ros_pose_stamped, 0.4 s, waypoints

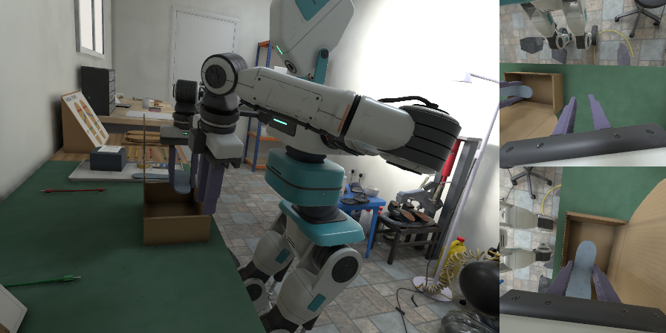R 441 22 122, -1 -1 -100, 100 2 -1, 47. L 424 291 181, 0 -24 -97, -19 95 -24, 30. Base. Camera 539 824 422, -34 -90 -27, -94 31 12
right_pose: {position: {x: 0.4414, y: 0.0218, z: 0.1217}, orientation: {x: 0.700, y: 0.714, z: -0.004, w: 0.001}}
right_gripper: {position: 0.0466}
left_pose: {position: {x: 0.4242, y: 0.2915, z: 0.1814}, orientation: {x: 0.095, y: -0.988, z: 0.121, w: 0.011}}
left_gripper: {position: 0.0300}
base: {forward: 0.0000, left: 0.0000, turn_left: 0.000}

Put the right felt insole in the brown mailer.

right_pose: {position: {x: 0.4412, y: 0.0601, z: 0.0378}, orientation: {x: 0.700, y: 0.715, z: 0.001, w: 0.000}}
right_gripper: {position: 0.0371}
left_pose: {position: {x: 0.4242, y: 0.2913, z: 0.1818}, orientation: {x: 0.095, y: -0.988, z: 0.122, w: 0.011}}
base: {forward: 0.0001, left: 0.0002, turn_left: 0.001}
